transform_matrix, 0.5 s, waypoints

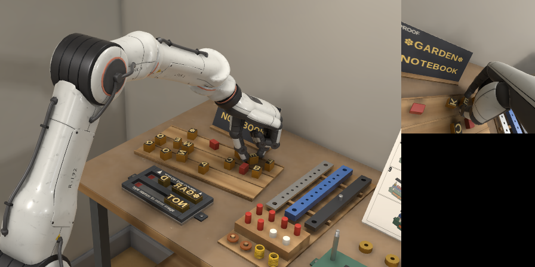R 762 24 38, 3 -2 -100, 86 -51 3, 9, tips 21 44 177, 22 88 178, 9 62 105, -14 57 94, -30 56 84. Base. Camera -347 -662 870, 68 52 -52, 62 -78 3
matrix: 0.515 0.857 0.029 0.762 0.857 -0.515 -0.017 0.024 0.001 0.033 -0.999 0.038; gripper: 0.009; thumb: 0.021 0.044 0.177; index: 0.022 0.088 0.178; middle: 0.009 0.062 0.105; ring: -0.014 0.057 0.094; little: -0.030 0.056 0.084
base: 0.000 0.000 0.000

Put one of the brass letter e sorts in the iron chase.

matrix: 0.512 0.859 0.023 0.762 0.859 -0.512 -0.021 0.023 -0.007 0.031 -1.000 0.060; gripper: 0.000; thumb: 0.022 0.058 0.173; index: 0.024 0.074 0.174; middle: 0.009 0.062 0.098; ring: -0.014 0.057 0.088; little: -0.029 0.057 0.079
